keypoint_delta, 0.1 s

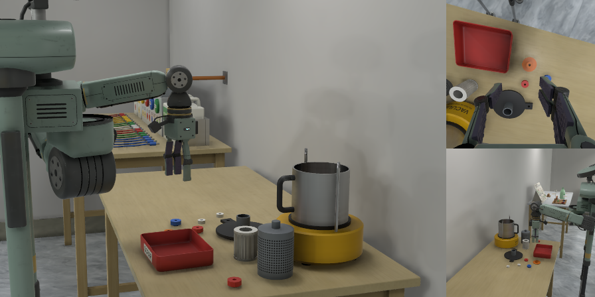R -113 375 1653, 0 100 0, -50 0 87, 70. Base. Camera 557, 0 19 98, 100 0 0

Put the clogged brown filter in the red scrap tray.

R541470475498499497502501499 B500500500
